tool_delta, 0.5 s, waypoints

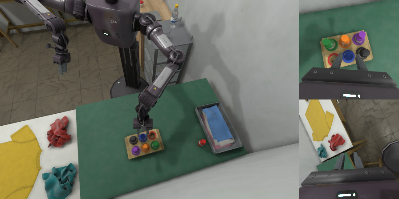R -541 789 610, -22 87 -45, 13 48 87, 28. L -12 897 224, -1 89 -45, -100 0 3, 42. Base. Camera 996, 3 89 46, 100 -3 0

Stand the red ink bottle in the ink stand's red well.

R500500500 L510498481500501500500 B500500500
